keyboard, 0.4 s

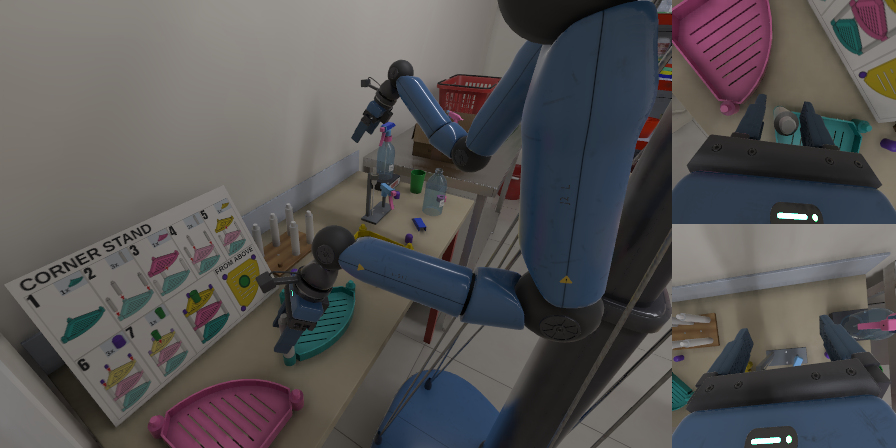R 92 335 1085, -43 86 26, 51 0 86, 94. L -107 522 410, -46 88 -9, -20 -1 98, 48. Base. Camera 1460, 0 54 84, 100 0 0

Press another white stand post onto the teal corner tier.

L> r17
